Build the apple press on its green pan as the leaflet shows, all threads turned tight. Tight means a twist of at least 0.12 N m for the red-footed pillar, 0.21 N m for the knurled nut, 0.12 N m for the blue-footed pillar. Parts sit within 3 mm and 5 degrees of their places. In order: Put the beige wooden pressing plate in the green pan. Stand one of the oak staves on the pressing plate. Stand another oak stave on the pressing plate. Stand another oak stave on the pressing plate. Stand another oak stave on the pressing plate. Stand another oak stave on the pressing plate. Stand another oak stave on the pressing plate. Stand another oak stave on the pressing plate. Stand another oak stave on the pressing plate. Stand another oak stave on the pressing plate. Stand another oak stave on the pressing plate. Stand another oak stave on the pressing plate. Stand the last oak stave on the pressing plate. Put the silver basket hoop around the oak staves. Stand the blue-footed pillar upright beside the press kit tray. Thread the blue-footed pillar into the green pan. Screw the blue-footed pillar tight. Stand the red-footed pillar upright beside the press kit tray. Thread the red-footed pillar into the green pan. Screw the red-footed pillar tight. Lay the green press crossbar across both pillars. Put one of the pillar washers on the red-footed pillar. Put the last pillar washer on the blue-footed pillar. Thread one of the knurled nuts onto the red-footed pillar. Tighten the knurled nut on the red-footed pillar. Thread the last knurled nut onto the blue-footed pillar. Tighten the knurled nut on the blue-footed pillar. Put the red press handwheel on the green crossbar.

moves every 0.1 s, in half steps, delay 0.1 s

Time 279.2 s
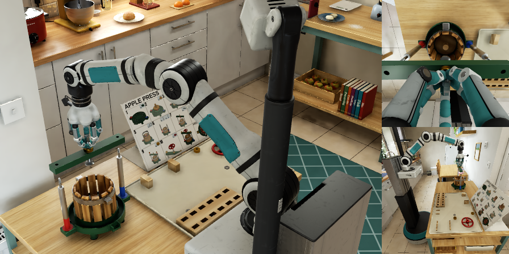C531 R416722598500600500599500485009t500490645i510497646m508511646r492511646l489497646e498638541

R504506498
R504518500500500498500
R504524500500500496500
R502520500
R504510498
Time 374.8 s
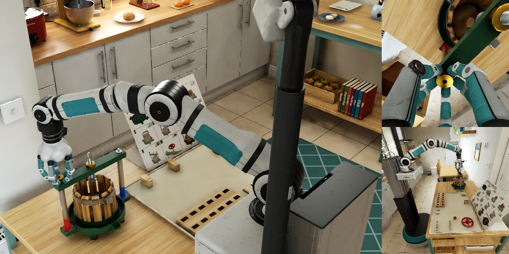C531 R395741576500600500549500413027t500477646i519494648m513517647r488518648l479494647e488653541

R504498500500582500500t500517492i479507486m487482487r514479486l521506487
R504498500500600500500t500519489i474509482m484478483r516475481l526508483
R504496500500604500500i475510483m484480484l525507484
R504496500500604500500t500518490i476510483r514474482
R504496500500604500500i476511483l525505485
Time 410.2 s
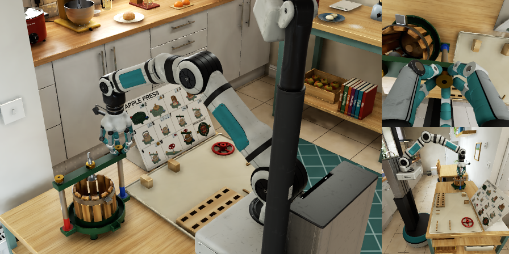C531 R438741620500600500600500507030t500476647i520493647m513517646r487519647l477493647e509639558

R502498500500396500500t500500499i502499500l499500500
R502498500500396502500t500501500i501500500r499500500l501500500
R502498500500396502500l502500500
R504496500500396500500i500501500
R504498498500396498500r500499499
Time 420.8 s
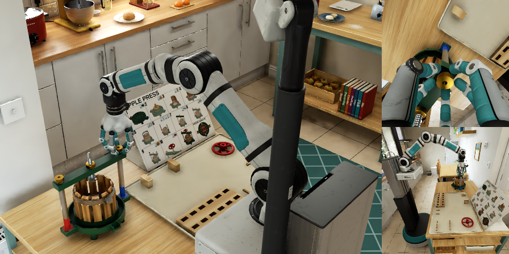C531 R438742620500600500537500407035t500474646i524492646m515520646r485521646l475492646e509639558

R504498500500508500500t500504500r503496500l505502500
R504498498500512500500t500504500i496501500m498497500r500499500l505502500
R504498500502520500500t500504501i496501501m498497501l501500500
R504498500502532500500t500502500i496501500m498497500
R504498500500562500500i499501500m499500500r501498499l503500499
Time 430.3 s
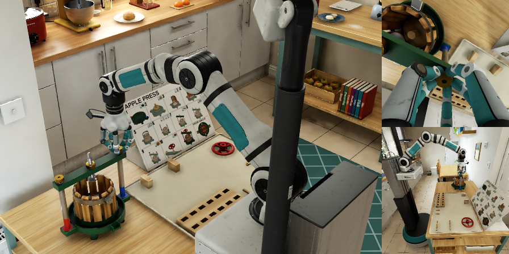C531 R437741620500600500594500535021t500481646i516492645m509515645r492517646l480492647e509639558

R504494498502514500500t501520488m482486486l531499481
R504494498502530500500
R504494498500532500500
R504494498500520500500
hold
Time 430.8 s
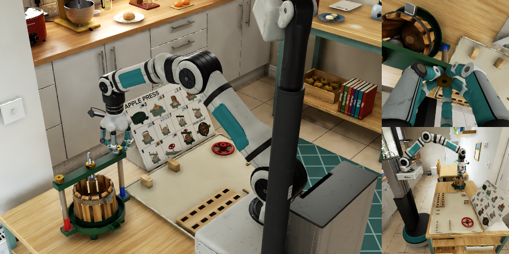C531 R437741620500600500598500521022t500481646i516492645m509515645r492518647l480492647e509639558

Rm483485486r503466480l531500481
hold
Rt500510495i489512493m491492494r506483491l516502492
Rt500499500i499500500m499500500r500499500l501500500
Ri501500500m500501500r499500500l500499500
Rr498500500l500499500
Rt500500499i501502499l500499499
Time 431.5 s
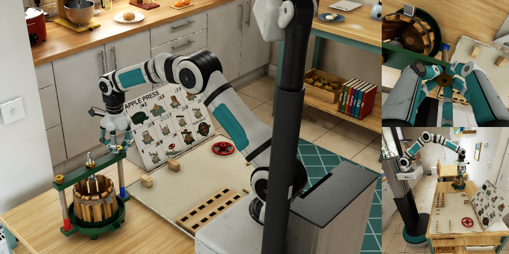C531 R437741620500600500598500519026t500479647i518490647m511516646r492520647l478493647e509639558

Rt500500499m500501499r498500499l499499499
Rt500497499i503501499m501503499r497502499l497498499
Rt500496500i503500499r497502499
Rt500498500l498499500
Rm501500500r498501500
Ri502501501m502500501r498500500l500501500
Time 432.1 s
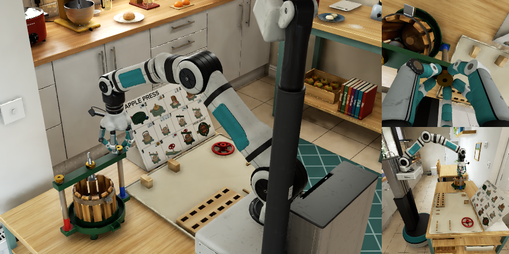C531 R437741620500600500598500518032t500475646i521491645m512519645r488522646l476491646e509639558

R502498500t500499500m502501501r498499500
Ri502501501m502501501r498499500
Rt500499501
Rm501501501
hold
hold
R504500500
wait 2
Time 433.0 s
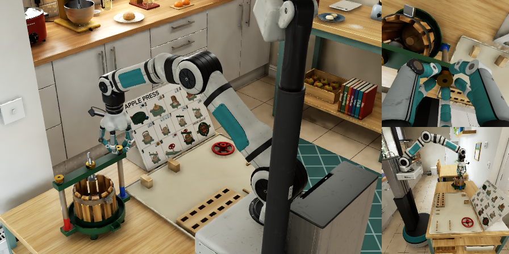C531 R437741620500600500598500518035t500474647i523492646m515521647r486521646l476492646e509639558

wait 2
R502496498
R502484498
R504470500
R504448500
R504434498
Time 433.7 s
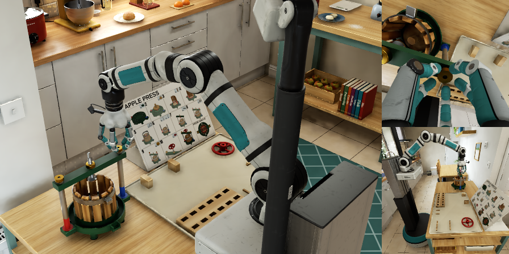C531 R437737620500600500598500518035t500474647i524492646m515521647r486521646l476492646e509638557

R504440498
R504460500
R502480502
hold
hold
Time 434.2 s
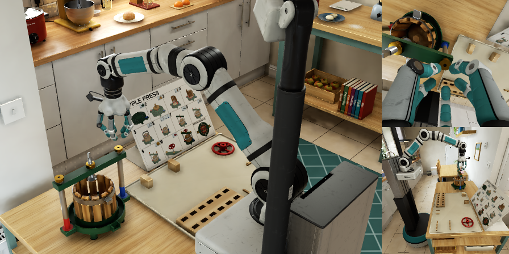C531 R437726620500600501598500518035t500474647i524492646m515521647r486521646l476492646e511635555

R504498498
B500499500
B500490500
B500475500
B500461500
B500453500
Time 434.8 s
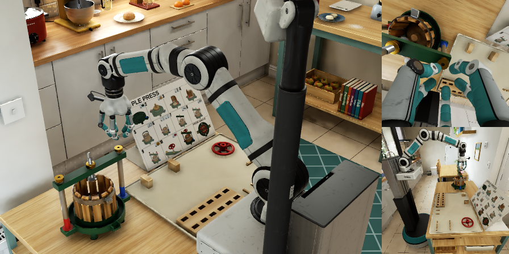C531 R440726622501600501598499518035t500474647i524492646m515521647r486521646l476492646e515635559

B500454499
B500464499
B500481500
hold
hold
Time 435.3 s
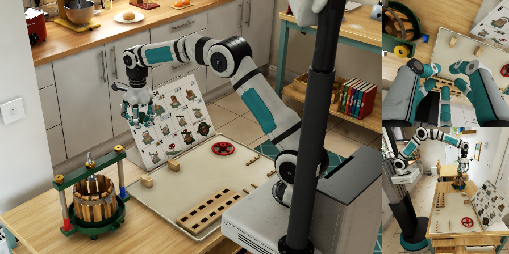C531 R456726639500600500598500518035t500474647i524492646m515521647r486521646l476492646e529635573

hold
hold
hold
hold
hold
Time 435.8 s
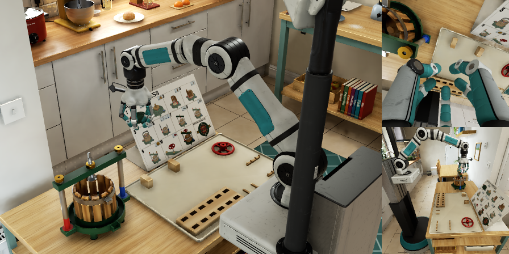C531 R454726638500600500598500518035t500474647i524492646m515521647r486521646l476492646e528635573

hold
hold
R506498503i501500500r499500500
R515502511500502500500t500497500i504499500m502503500r497503500l497499500
R530506523500506502500
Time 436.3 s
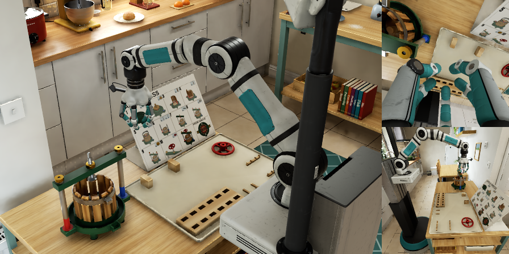C531 R455726638500600500598500518035t500474647i524492646m515521647r485521646l476492646e528635573

R554514545502510502500t500497500
R574522565502514502500
R589530577502518502500
R595534583502520502500
R599536583504518502500
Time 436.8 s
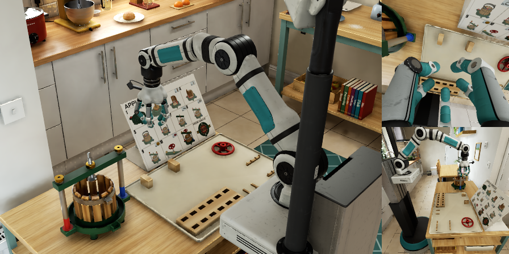C531 R469731651499600501600501508042t500471647i527491646m517523647r483524646l473491646e534635579

R597538583504518502500
R597538583504518502500
R595542583504518500500
R593546583504518500500
R593550581504518500500
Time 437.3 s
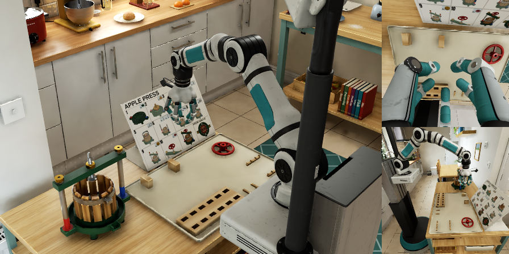C531 R495742674497600504599503490043t500471647i527491646m517523647r483524646l473491646e543640590

R591552579504516502500
R589554577504516502500
R587562576504516500500
R586568574504514500500
R580578568506512501500
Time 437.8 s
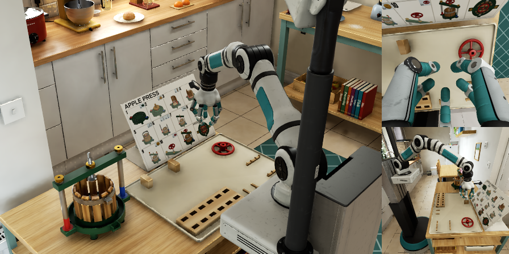C531 R519757696497600506597504475043t500471647i527491646m517523647r483524646l473491646e552653604

R573584561506510501500
R556592547504508498500
R539592534502506498500
R519572516502504500500
R506546503
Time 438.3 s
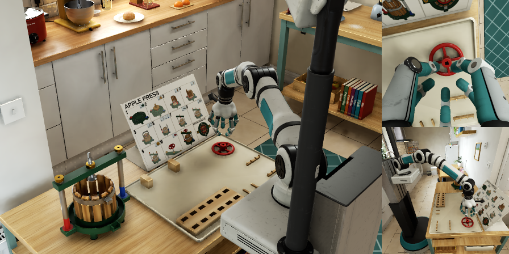C531 R537781712498600509594505466043t500471647i527491646m517523647r483524646l473491646e558677615

R498518498
R498504496
hold
hold
hold
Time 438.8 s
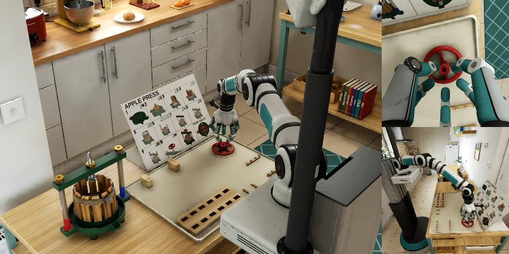C531 R537788712498600510594506466043t500471647i527491646m517523647r483524646l473491646e559682616

hold
R498498496
hold
R498498496
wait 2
R500508496
